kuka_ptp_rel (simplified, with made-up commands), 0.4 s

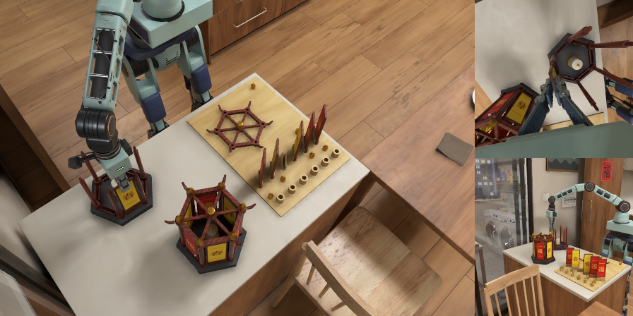R joints 46 56 -1 60 1 65 46, 478 -466 205, 0 1 -100, -100 5 0, 6. Torso joints 437. Base. Camera 1043 -599 1190, -37 37 -85, 66 75 4

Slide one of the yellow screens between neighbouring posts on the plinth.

PTP_REL {A1 0.39, A2 -0.72, A3 -0.02, A4 1.61, A5 0.02, A6 -0.89, A7 -0.44}
GRIP(0.0)
